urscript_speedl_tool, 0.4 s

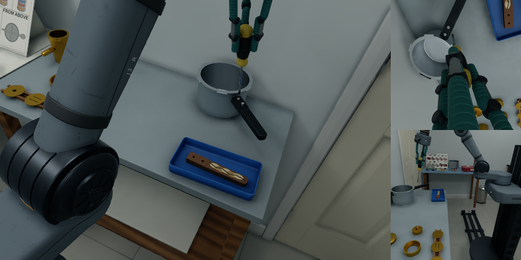R 139 294 596, 14 97 18, 1 18 -98, 31. Base. Camera 592, 7 69 72, 99 -10 0

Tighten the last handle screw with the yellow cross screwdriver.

speedl(in_tool([-0.005, 0.025, -0.002, -0.02, 0.01, -1.90]), a=5)
rq_move(255)
set_base([0.000, 0.000, 0.000])
